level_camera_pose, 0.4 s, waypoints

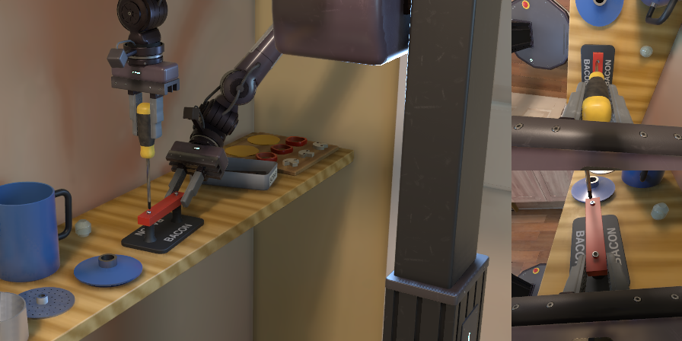R -146 597 1521, -35 56 -75, -91 0 42, 25. L -188 429 1422, 0 100 0, -88 0 47, 28. Base. Camera 1500, 0 33 94, 100 -1 0
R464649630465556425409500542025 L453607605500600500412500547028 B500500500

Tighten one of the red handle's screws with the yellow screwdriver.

R464649630465556424409500542001 L453607605500600500481500598000
